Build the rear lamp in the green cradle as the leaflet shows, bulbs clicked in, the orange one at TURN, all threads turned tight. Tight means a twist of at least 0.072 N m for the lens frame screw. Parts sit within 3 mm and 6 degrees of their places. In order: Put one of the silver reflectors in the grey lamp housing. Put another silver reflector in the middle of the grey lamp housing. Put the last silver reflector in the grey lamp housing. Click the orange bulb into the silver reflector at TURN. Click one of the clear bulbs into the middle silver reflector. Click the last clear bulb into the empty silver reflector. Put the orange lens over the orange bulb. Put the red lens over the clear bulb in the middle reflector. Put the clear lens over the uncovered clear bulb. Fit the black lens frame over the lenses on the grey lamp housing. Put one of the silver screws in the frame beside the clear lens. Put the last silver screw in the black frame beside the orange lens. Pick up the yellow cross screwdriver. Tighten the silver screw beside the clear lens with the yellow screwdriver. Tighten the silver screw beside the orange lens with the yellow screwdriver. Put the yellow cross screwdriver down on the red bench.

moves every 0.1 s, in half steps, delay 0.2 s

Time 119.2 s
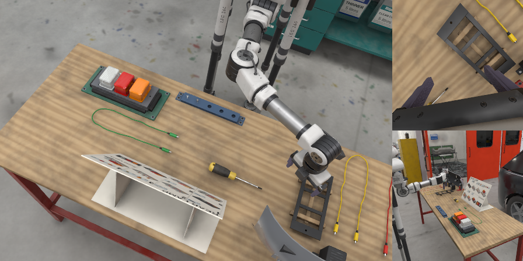C558 R612747357509600504557499418110e555694430

R534508480495462506500
R536510478496462504500
R536510478496464504500
R534510480495464503500
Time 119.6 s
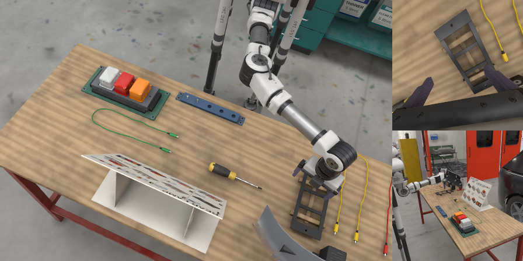C558 R621749352503600503580499440110e569694426

R529516483495470503500
R522526487497476503500
R514530491499486501500
R507530495
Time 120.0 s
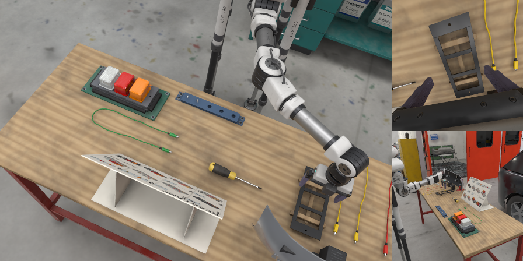C558 R627752349500600500591500458110e577696425

R500520500
hold
hold
hold
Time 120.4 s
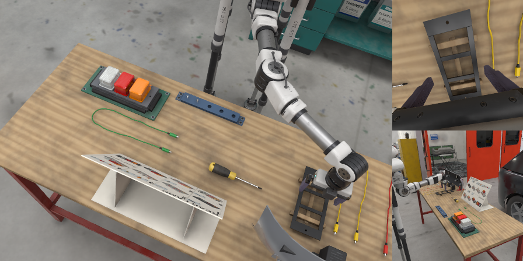C558 R628758348500600500592500461110e579699425

R500510497
R501522496
R503534494
R501540496
R501540499
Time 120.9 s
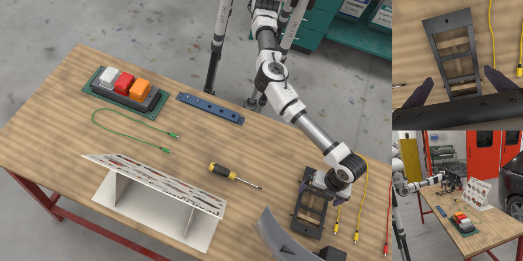C558 R628761347500600500592500461110e581701425

R503534500
R503524500
R500514500
hold
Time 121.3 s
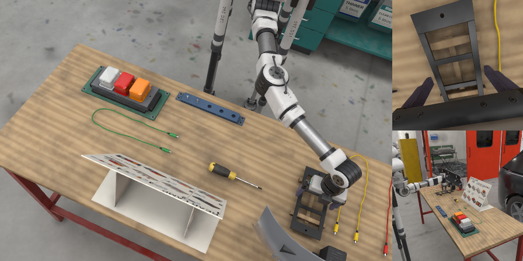C558 R628769347500600500592500461110e582705424

hold
R500500500500500500496
hold
hold
hold
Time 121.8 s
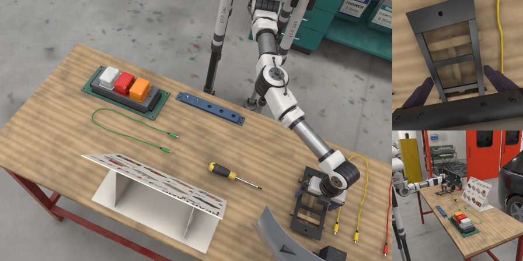C558 R628770347500600500592500461110e582705424

R500500500500500500496
hold
R500500500500500500496
hold
